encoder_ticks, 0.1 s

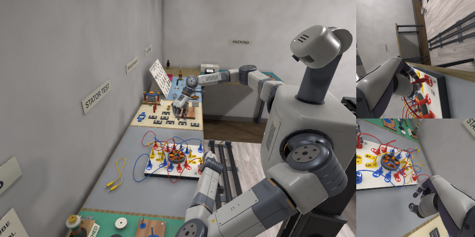R joints 92 72 -104 85 124 -56 -60, 544 -395 157, 0 0 -100, 50 86 0, 8, tips 15 30 124, 15 63 125, 7 44 74, -10 40 66, -21 39 59. L joints 50 26 -93 117 28 -32 -38, 363 -127 55, 62 -43 -65, 58 82 0, 0, tips 15 -36 124, 16 -57 126, 6 -43 71, -10 -40 63, -21 -39 57. Torso joints 719. Base. Camera 300 658 744, 21 -85 -48, -97 -25 3
3090,2864,869,3010,3458,1415,1362,8,15,30,124,15,63,125,7,44,74,-10,40,66,-21,39,59,2618,2347,985,3380,2365,1684,1614,0,15,-36,124,16,-57,126,6,-43,71,-10,-40,63,-21,-39,57,719,0,0,2048

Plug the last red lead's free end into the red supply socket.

3090,2861,869,3007,3459,1415,1361,8,15,31,124,16,62,125,6,43,74,-10,40,66,-21,39,59,2614,2347,978,3364,2367,1687,1612,0,20,-73,104,24,-19,103,6,-43,69,-10,-40,61,-20,-39,55,718,0,0,2048
